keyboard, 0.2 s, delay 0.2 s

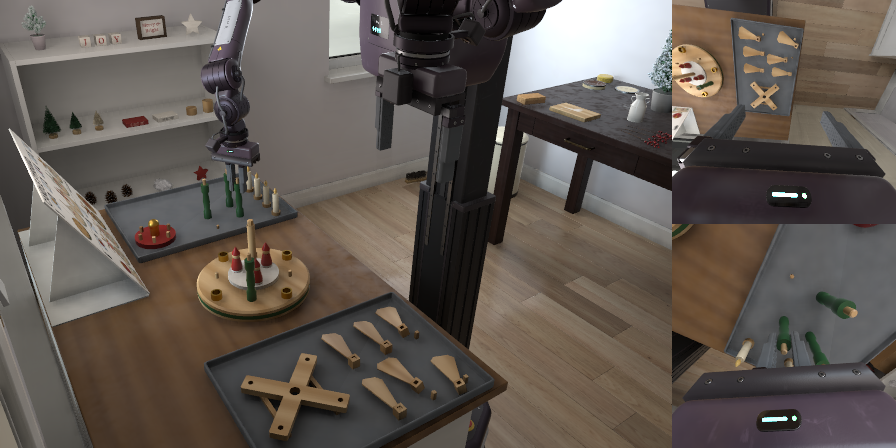R -237 657 1323, 0 100 0, -94 0 35, 19. L 105 292 688, 0 100 0, 56 0 -83, 110. Base. Camera 747, 1 50 87, 100 -2 0

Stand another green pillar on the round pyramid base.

R> d1 r15 s1 x19
